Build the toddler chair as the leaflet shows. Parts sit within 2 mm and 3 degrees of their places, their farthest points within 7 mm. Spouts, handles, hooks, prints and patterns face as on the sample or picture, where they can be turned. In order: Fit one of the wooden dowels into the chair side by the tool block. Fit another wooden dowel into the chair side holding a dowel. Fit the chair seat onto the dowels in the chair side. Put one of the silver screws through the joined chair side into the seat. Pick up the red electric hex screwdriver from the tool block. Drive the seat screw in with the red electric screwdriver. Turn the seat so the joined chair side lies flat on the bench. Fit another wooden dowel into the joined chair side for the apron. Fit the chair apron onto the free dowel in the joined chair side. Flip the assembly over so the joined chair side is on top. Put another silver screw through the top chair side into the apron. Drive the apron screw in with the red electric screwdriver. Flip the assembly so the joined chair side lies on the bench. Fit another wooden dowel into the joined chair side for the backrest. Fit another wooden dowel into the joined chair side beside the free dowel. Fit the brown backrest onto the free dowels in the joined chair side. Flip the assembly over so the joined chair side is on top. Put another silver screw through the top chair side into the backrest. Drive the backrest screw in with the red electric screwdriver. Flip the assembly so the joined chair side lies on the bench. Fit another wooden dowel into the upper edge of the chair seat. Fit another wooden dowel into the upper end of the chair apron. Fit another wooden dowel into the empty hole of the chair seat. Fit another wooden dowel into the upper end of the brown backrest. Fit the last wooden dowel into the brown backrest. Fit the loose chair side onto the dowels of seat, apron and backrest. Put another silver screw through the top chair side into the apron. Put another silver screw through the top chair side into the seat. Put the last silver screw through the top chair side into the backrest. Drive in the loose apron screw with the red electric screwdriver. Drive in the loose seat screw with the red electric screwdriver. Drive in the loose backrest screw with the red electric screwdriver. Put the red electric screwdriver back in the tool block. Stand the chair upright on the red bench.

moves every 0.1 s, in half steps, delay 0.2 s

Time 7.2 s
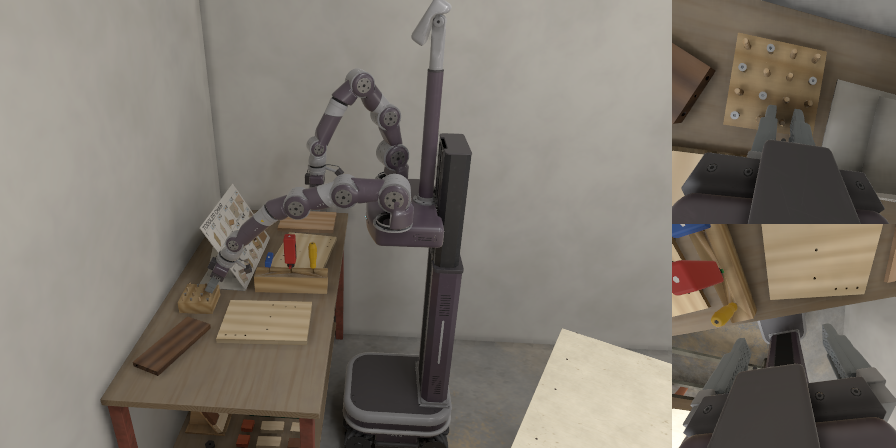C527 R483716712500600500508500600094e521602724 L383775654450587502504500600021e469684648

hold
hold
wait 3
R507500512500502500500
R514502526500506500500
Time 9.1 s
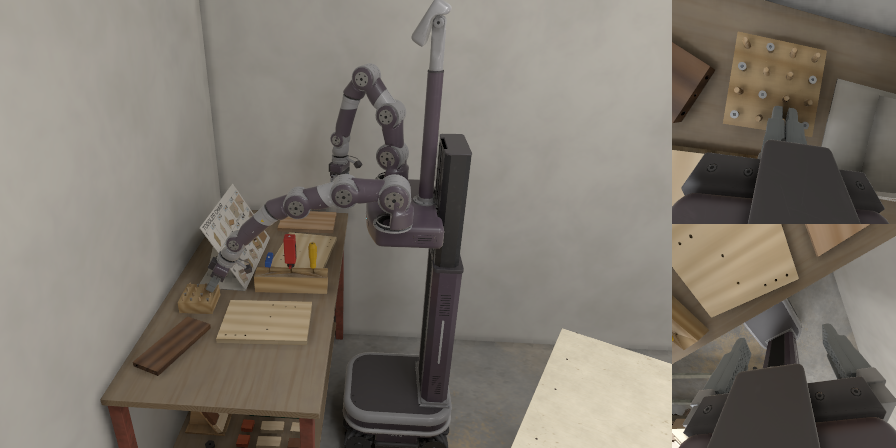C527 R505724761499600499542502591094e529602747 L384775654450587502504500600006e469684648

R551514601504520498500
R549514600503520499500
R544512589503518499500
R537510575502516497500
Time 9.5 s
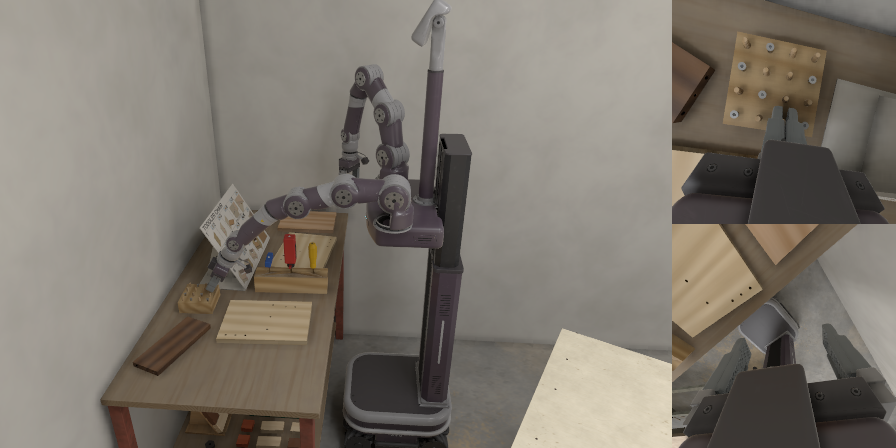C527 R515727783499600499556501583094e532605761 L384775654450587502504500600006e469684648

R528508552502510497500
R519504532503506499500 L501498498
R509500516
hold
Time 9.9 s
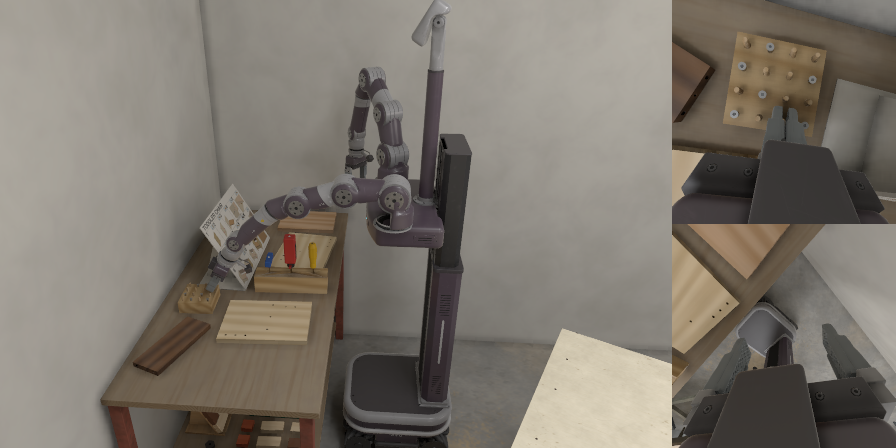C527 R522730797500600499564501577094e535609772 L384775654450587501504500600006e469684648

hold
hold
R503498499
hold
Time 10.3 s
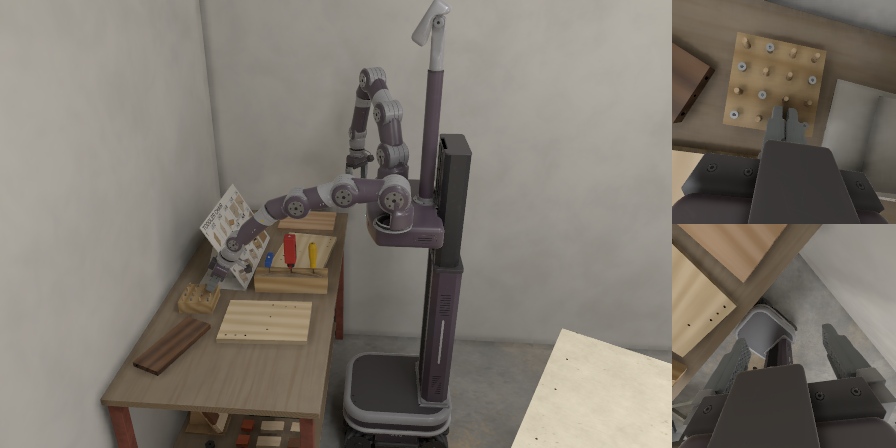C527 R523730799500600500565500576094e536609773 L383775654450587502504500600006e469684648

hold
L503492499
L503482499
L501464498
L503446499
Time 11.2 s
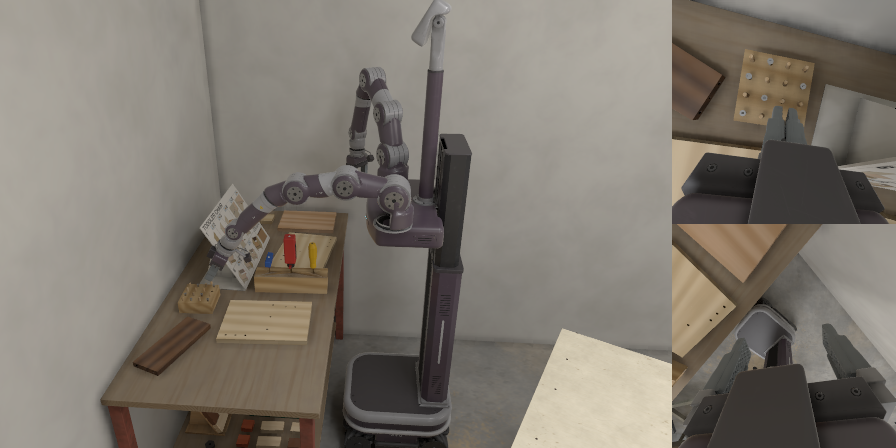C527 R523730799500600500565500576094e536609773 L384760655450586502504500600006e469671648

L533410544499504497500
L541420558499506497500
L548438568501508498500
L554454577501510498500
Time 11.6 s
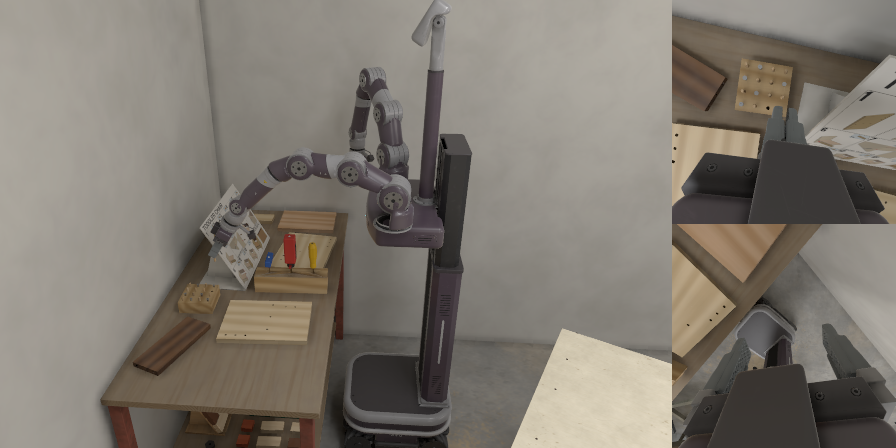C527 R523730799500600500565500576094e536609773 L389740663450586503506501600006e473651651

L561472586501510498500
L562486591500510500500
L563494593500512500500
L567498595501512498500
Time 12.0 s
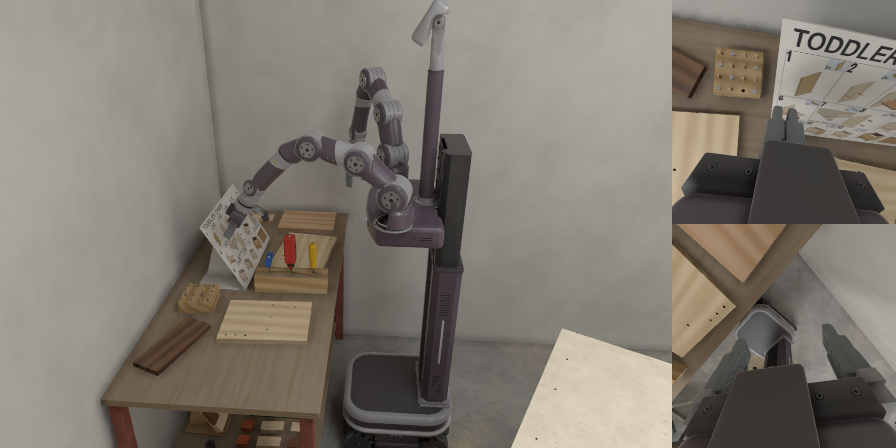C527 R523730799500600500565500576094e536609773 L400732680450586506513500599006e480638659

L568500593501512498500
L568500593501512498500
L567500595501510498500
L565502594501510498500
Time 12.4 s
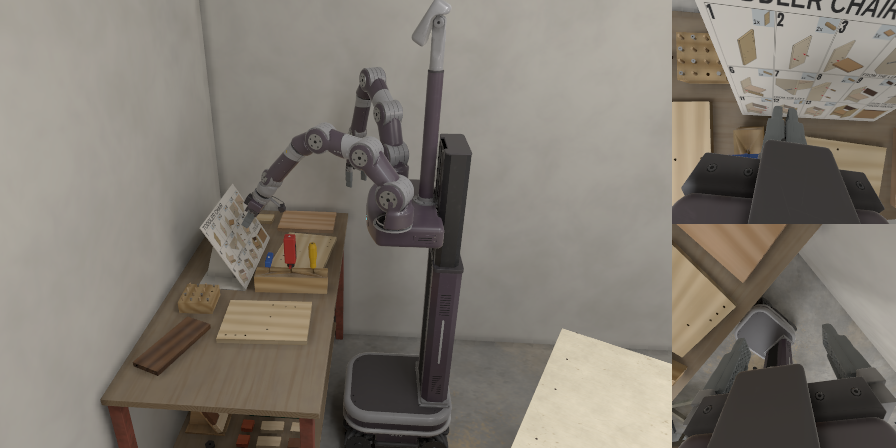C527 R523730799500600500565500576094e536609773 L412731698450586510520501598006e488635669

L563506590501512498500
L562514584500512500500
L557530581500510500500
L552548573501508498500
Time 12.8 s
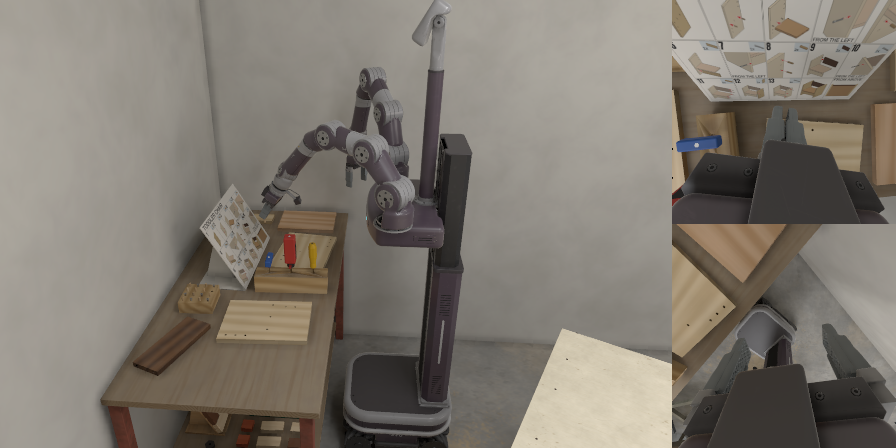C527 R523730799500600500565500576094e536609773 L427732722452587514529501596006e496636679

L546566564503508499500
L540580555502508501500e507566543
L530590542502506501500
L522594529
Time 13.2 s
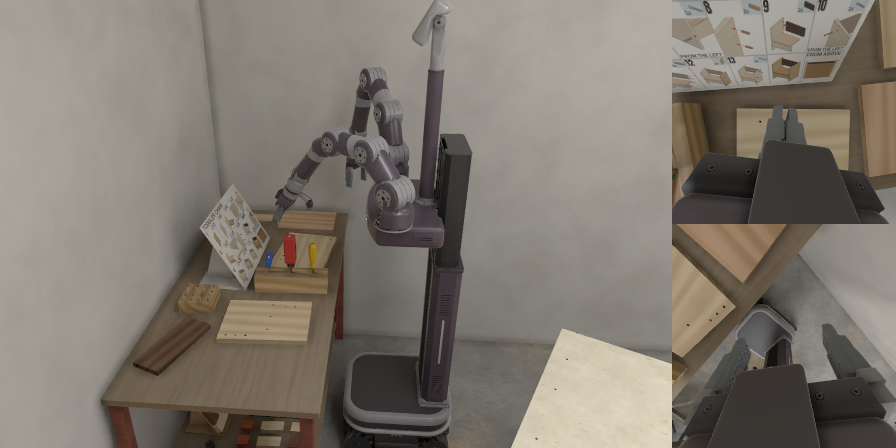C527 R523730799500600500565500576094e536609773 L438745738453587517535501594006e500645689

L513590516
L508578506500502500500
L504558501
L501536498
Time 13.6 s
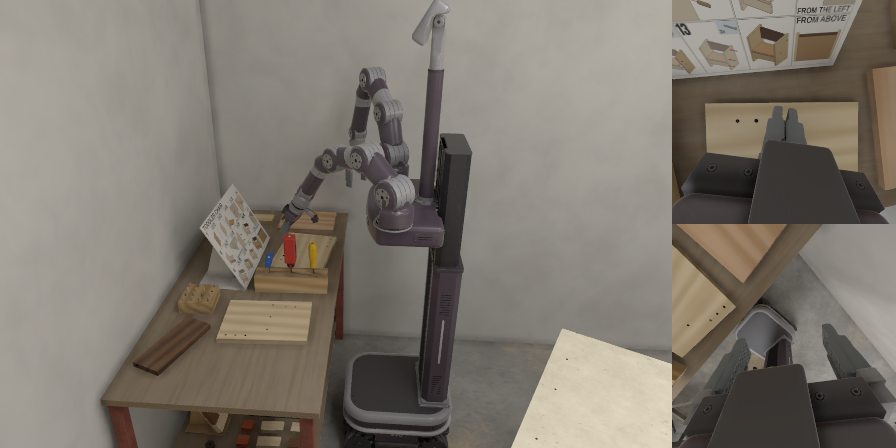C527 R523730799500600500565500576094e536609773 L442764744453587518537501593006e501663696

L501516496
hold
hold
L501498498
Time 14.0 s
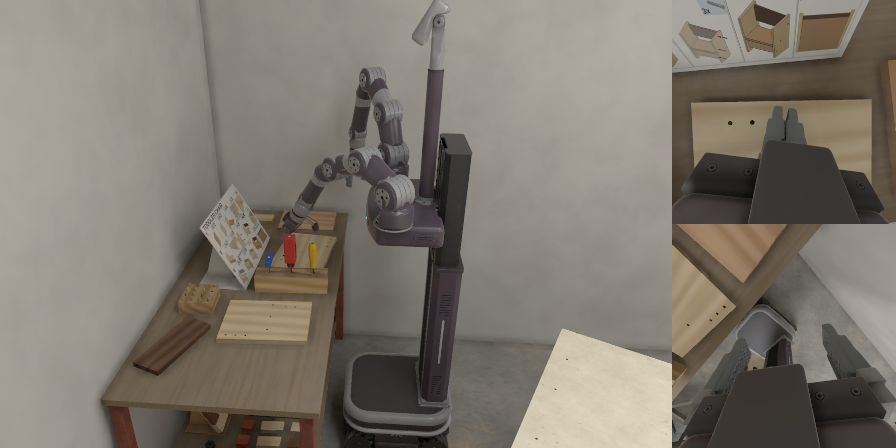C527 R523730799500600500565500576094e536609773 L442771744453587518537501593006e501671696

hold
hold
L501502498503500499500
L499506497
L498510496501500498500
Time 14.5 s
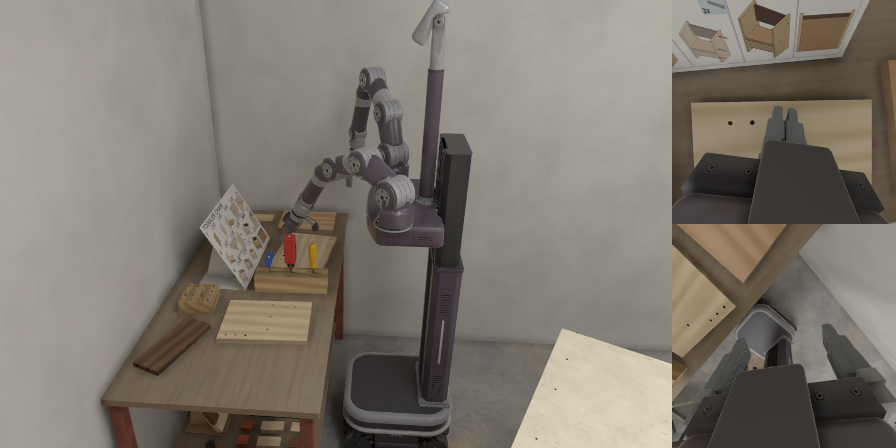C527 R523730799500600500565500576094e536609773 L442772744453587518537501593006e501671696

L497514498499500497500
L496518499499500497500
L497518501501500498500
L498514499
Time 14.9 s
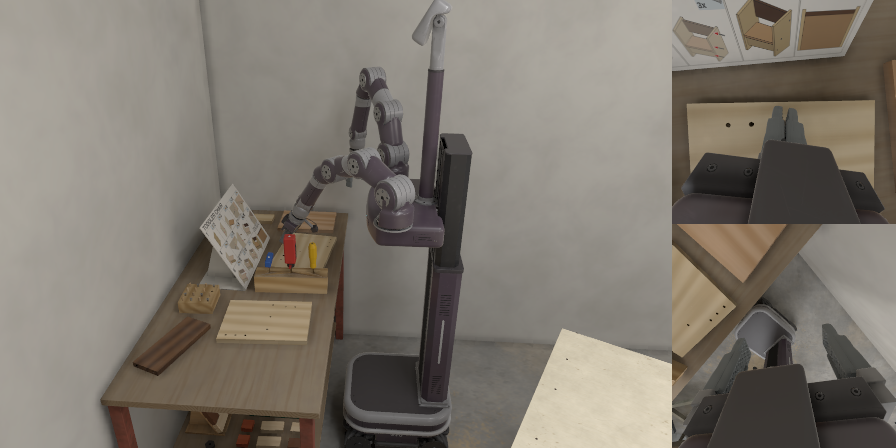C527 R523730799500600500565500576094e536609773 L442774744455587518537500593006e499674696

L501510498
L501508498
L501506498
hold
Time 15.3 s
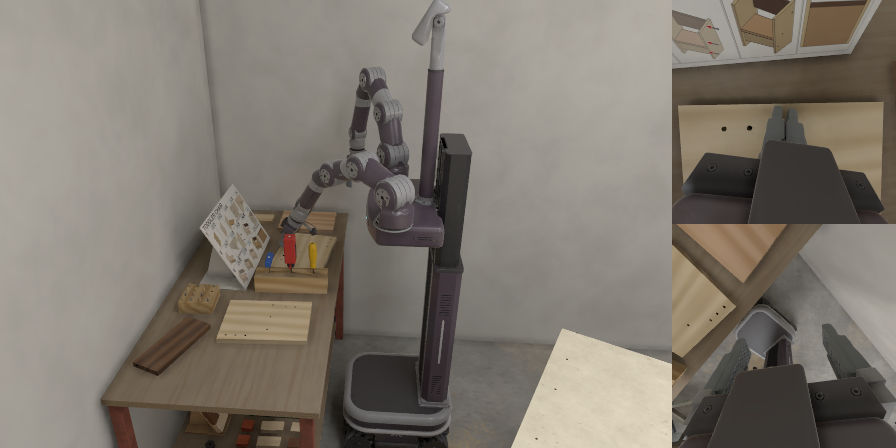C527 R523730799500600500565500576094e536609773 L441778744456588519537499593006e499677697

L501506498
hold
hold
hold
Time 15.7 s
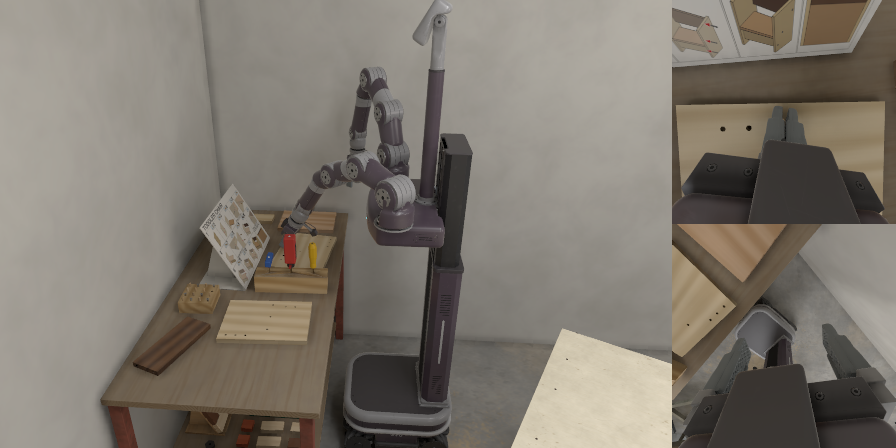C527 R523730799499600500565500576094e536609773 L441779744455587519537499593006e499678697

L501506498
L498508499
L498512499
L497516501
L496520499
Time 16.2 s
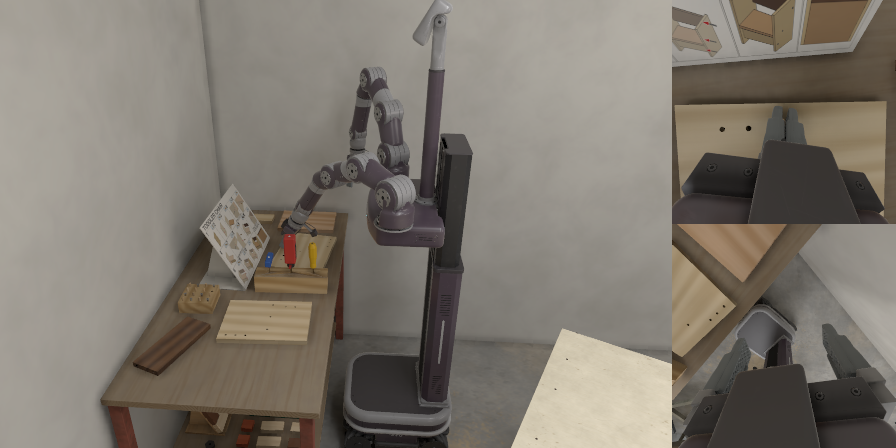C527 R523730799499600500565500576094e536609773 L441779744455588519537499593006e499679697

L496522499
L496522499
L496522499
hold
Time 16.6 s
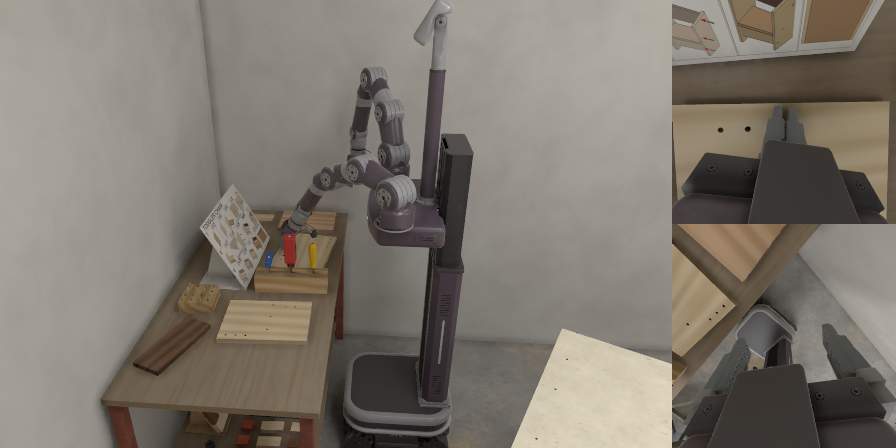C527 R523729799499600500565500576094e536609773 L441780744455587519537499593006e498681697

hold
L496520499
L497516501
L498512499
L499506497
L501504498
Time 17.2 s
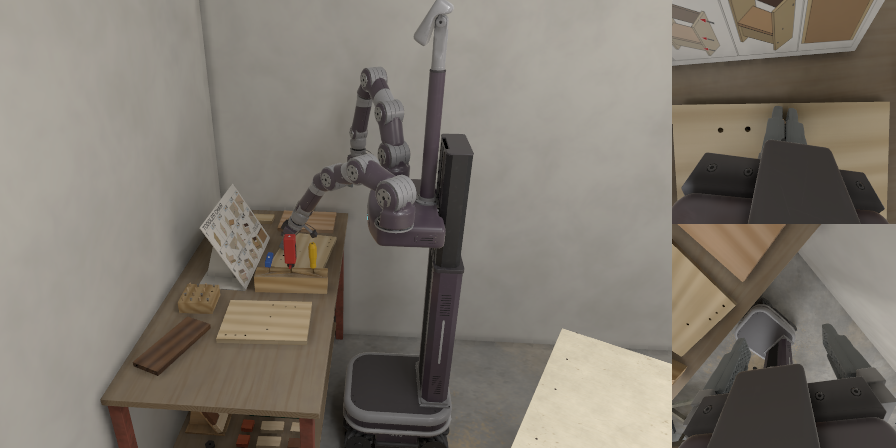C527 R523730799499600500565500576094e536609773 L441781744455587519537499593006e498681697

L501500498
hold
hold
L501500498501500498516
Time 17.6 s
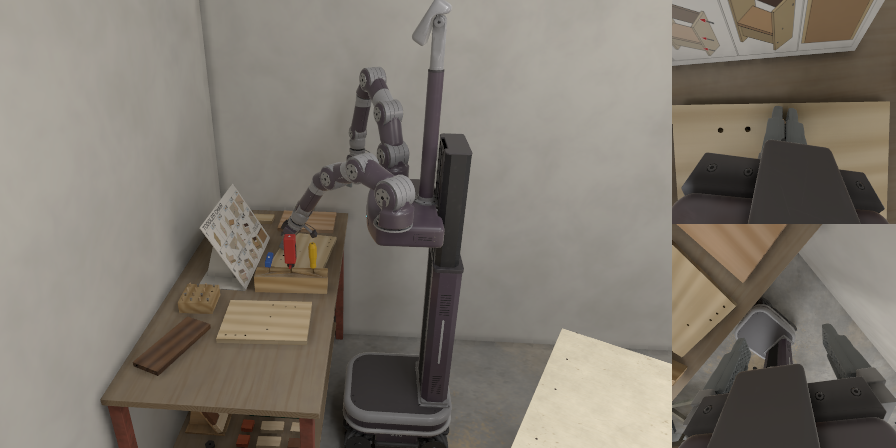C527 R523730799500600500565500576094e536609773 L441781744455588519537499593006e499680697

hold
hold
hold
hold
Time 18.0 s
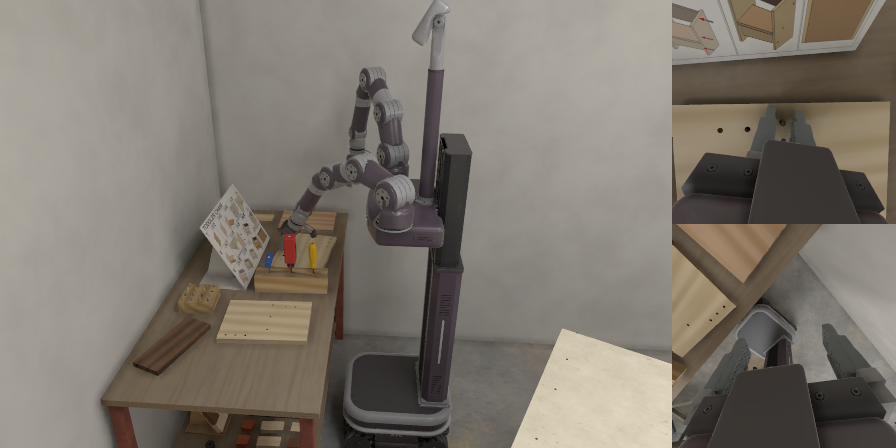C527 R523730799500600500565500576094e536609773 L441781744456588519537499593022e498680697

hold
hold
hold
L502498497
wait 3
L502494497
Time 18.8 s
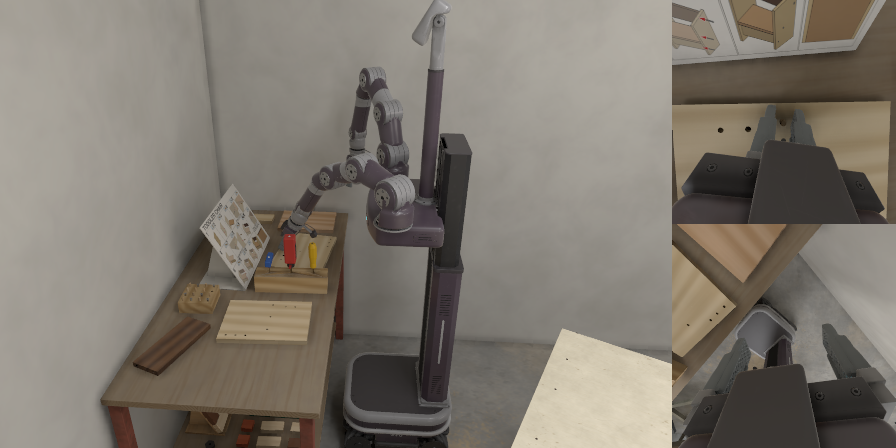C527 R523730799500600500565500576094e536609773 L441781744456588519537499593022e498680697

L502486497
L501470498
L501454498
L501434496
L498418492
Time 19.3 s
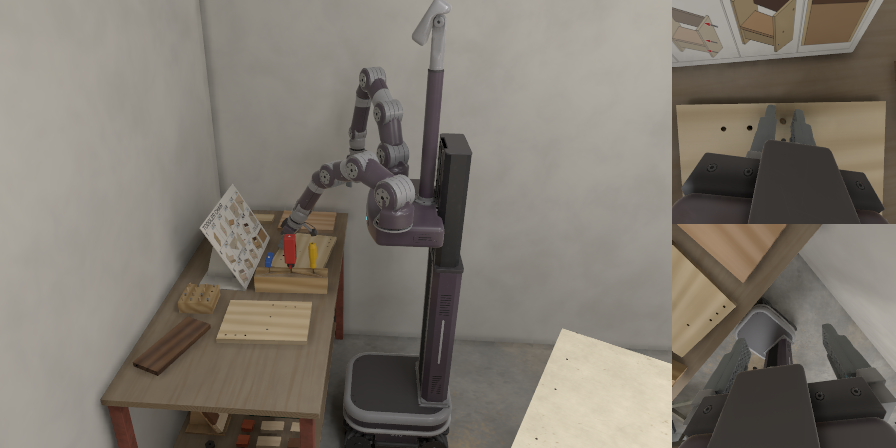C527 R523730799500600500565500576094e536609773 L441778744456588519537499593022e498677696

L492410480500498500500
L484408466500496500500
L475414447499496502500
L465426433499494502500
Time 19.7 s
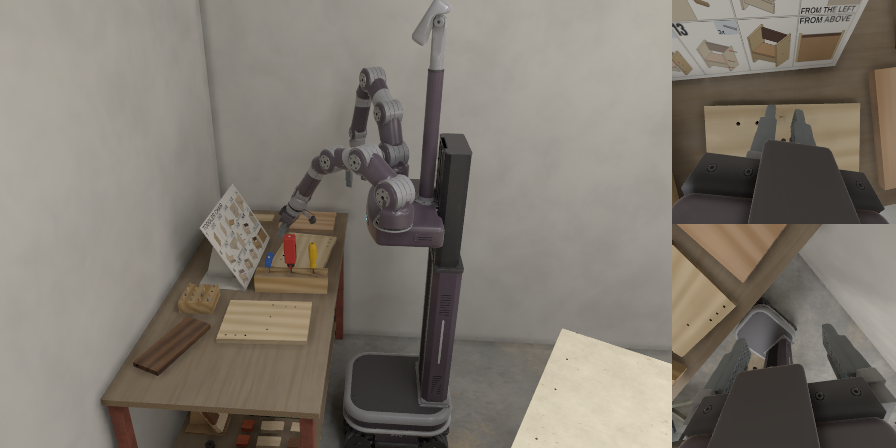C527 R523730799500600500565500576094e536609773 L440764743456588519537498593022e498661694

L455442422498492499500
L449458414498490499500
L447474407499490502500
L444486403499490502500
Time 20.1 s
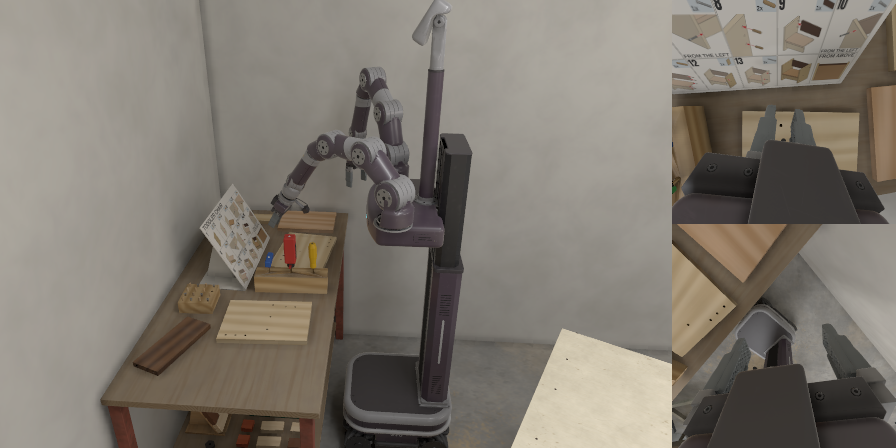C527 R523730799500600500565500576094e536609773 L432745729455587517533499594022e496646686

L444494400499490502500
L444496400499490502500
L444498400499488502500
L443498402499488502500
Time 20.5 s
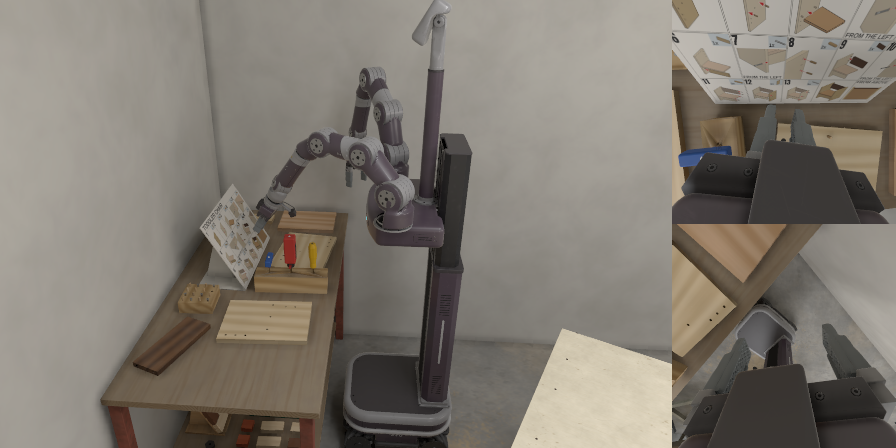C527 R523730799500600500565500576094e536609773 L420742708453587514526499596022e489641675

L443496402499490502500
L443498402499490502500
L442500399499490502500
L444502400499490502500
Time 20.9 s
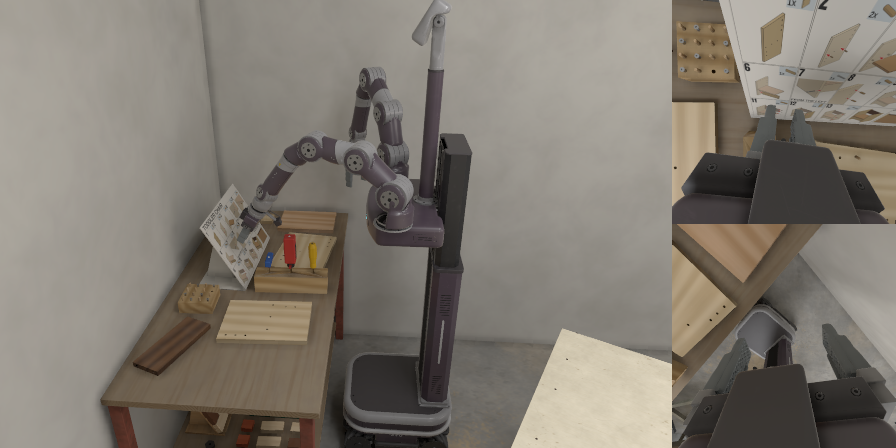C527 R523730799500600500565500576094e536609773 L409742690452587510519499598022e481641665

L444510403499490502500
L447522407499490502500
L451538415499490504500
L456552425499492504500
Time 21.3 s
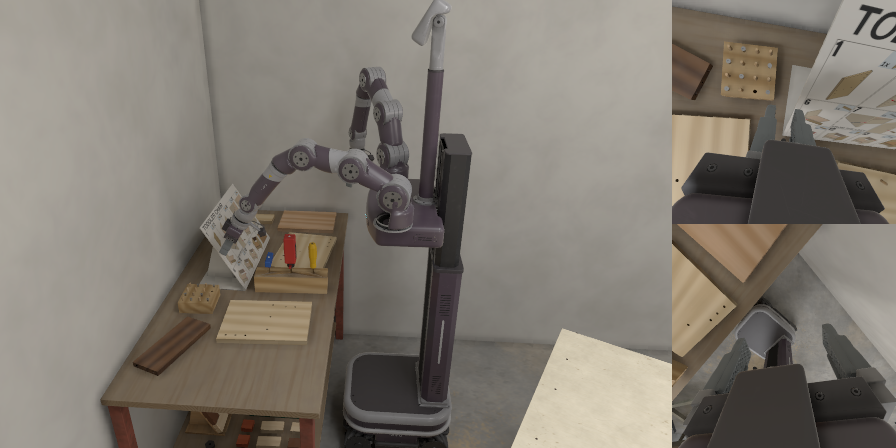C527 R523730799500600500565500576094e536609773 L395743666451587506512500599022e474646653

L468558443499494502500
L481558461
L490544479499498502500
L498530492
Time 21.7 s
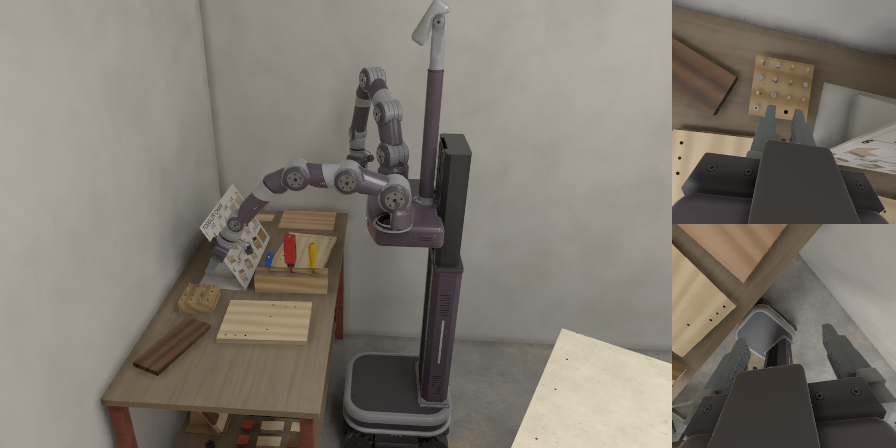C527 R523730799500600500565500576094e536609773 L386754650450587503506500600022e469660645

L501516498
hold
hold
hold
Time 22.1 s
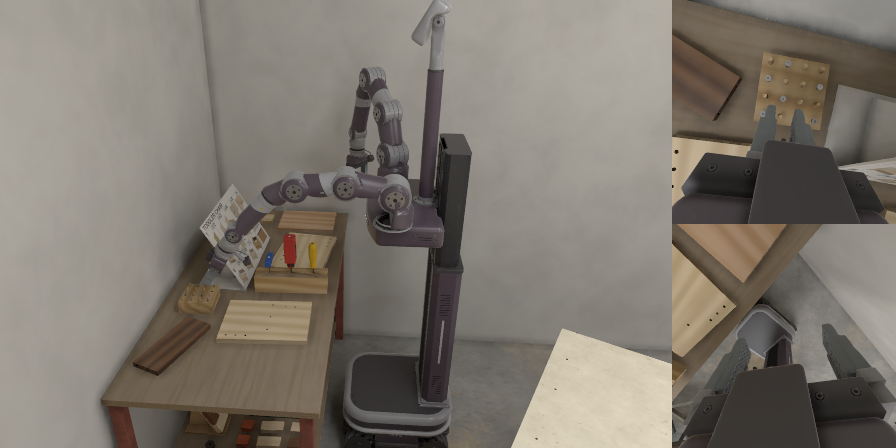C527 R523730799500600500565500576094e536609773 L384762647450587502505500600022e468668644

hold
L500504500
L500510500
L501520498502498501500
L499530497
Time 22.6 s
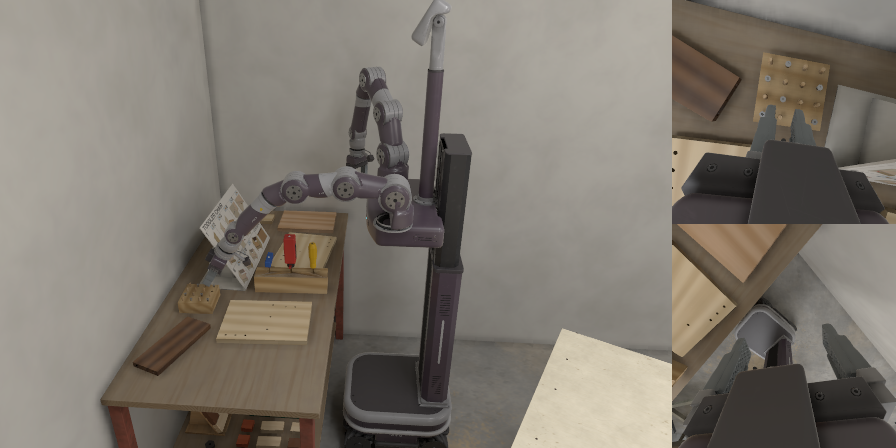C527 R523730799500600500565500576094e536609773 L384762647450586502505501600022e468669644

L497536498
L498534499500498500500
L501528498
L501520498
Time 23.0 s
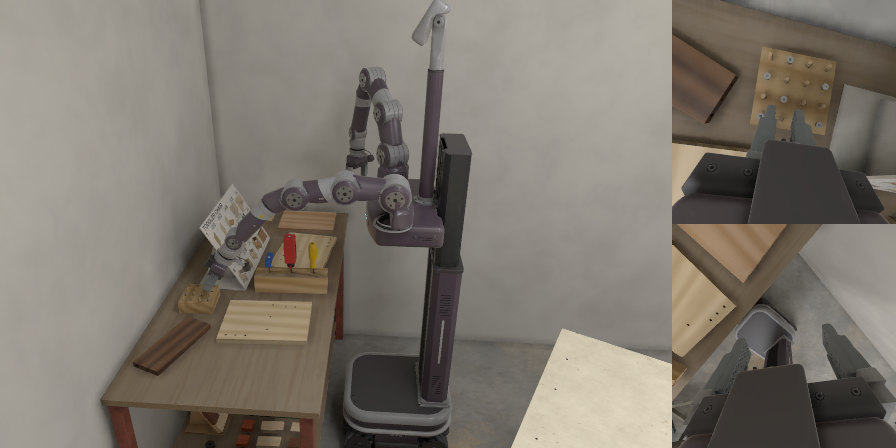C527 R523730799500600500565500576094e536609773 L384768647450586502504500600022e468676644

L501512498
L503506499
L501502498
hold
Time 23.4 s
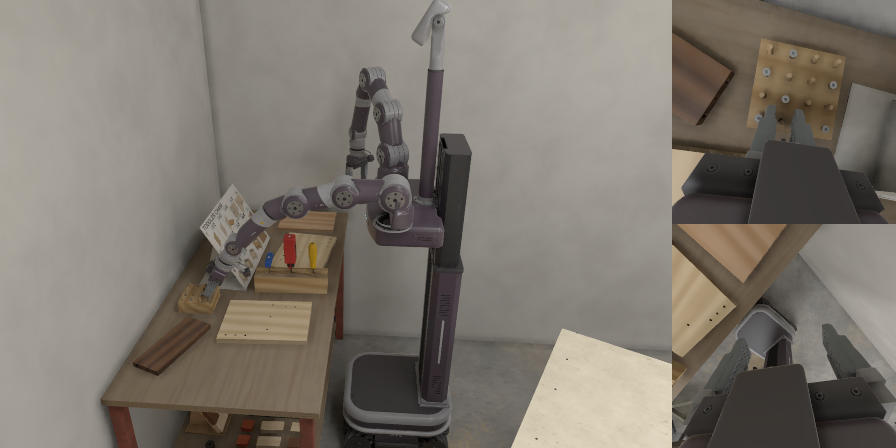C527 R523730799500600500565500576094e536609773 L383774647450587502503500600022e468682644

hold
hold
L503498499500500500478
hold
hold
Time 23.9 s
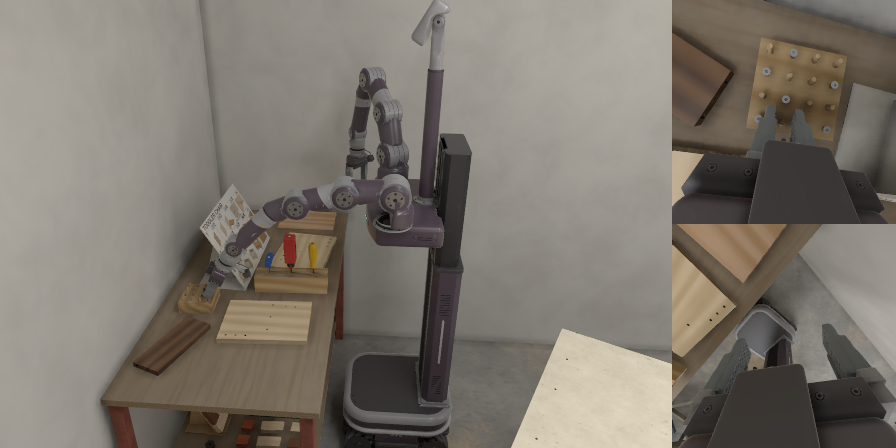C527 R523730799500600500565500576094e536609773 L383775647450586502503500600022e468683644

hold
hold
hold
L503492499
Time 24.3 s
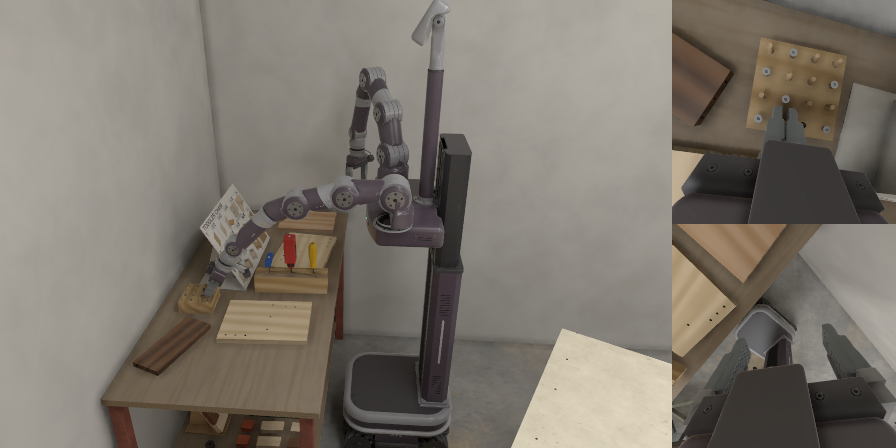C527 R523730799500600500565500576094e536609773 L383775647450586502503500600006e468683644

L503482499
L501464498
L504448498
L504428501
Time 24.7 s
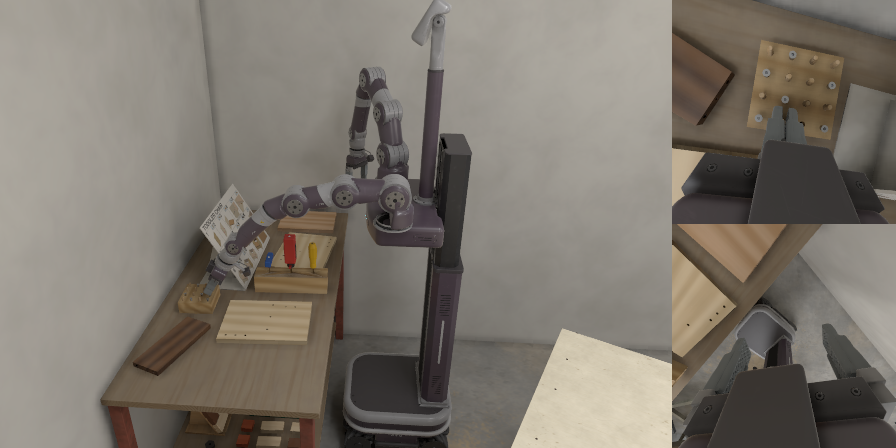C527 R523730799500600500565500576094e536609773 L383773647450586502503500600006e468681644

L507412504501502498500
L515406517501504498500
L524410533501506498500
L534420549501510498500
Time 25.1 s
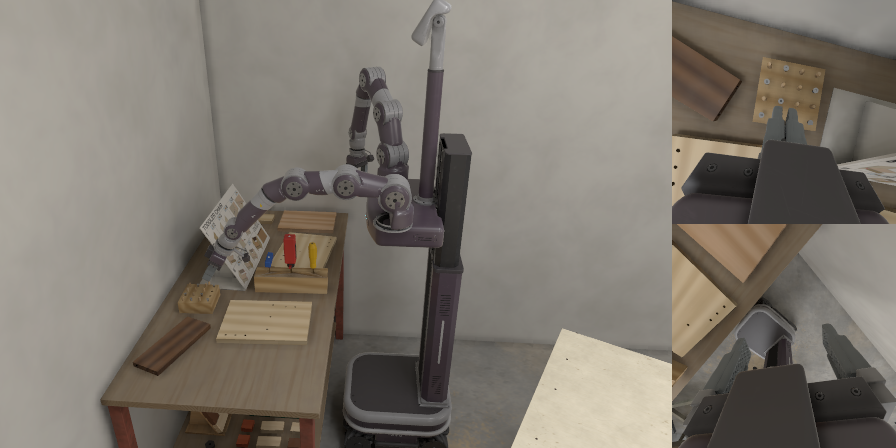C527 R523730799500600500565500576094e536609773 L384756648449586502504500600006e468665644

L546430564501512498500
L553440571501514498500
L559448578501516498500
L563460578501516498500
